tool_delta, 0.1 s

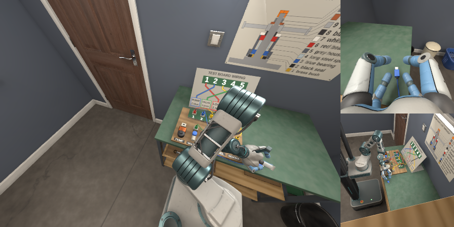R 498 634 170, 86 49 -14, -45 62 -64, 50, tips 0 -34 157, 34 0 158, 0 34 157, -34 0 157. Base. Head 20 52. Camera 705, 0 79 62, 100 0 0

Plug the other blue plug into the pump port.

R493506522504496497491t500504500i496500500m500496500r504500500 B500500500
